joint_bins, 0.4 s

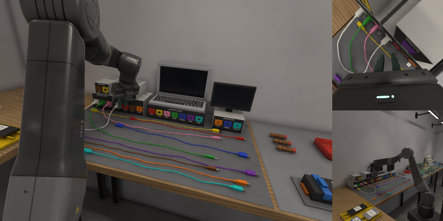R joints -33 36 67 17 56 -42, 590 341 69, 16 41 -90, 93 -37 0, 19. Torso joints 312. Base. Camera 27 -227 392, 79 46 -40, 53 -85 6

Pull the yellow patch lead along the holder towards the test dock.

127 136 130 130 118 125 44 128 128 128 128
